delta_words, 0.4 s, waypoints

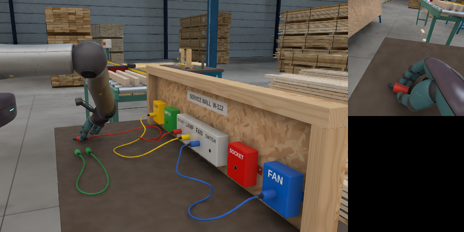R -392 395 1274, -53 85 5, -13 -14 98, 14, tips 16 31 125, 24 60 125, 7 61 125, -10 40 66, -21 39 59. Base. Camera 412, 0 23 97, 100 0 0

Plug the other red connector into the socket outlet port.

R left 14 up 27 near 1 cw 1 close 14t502526490i498488495m499487494r500500496l501500495
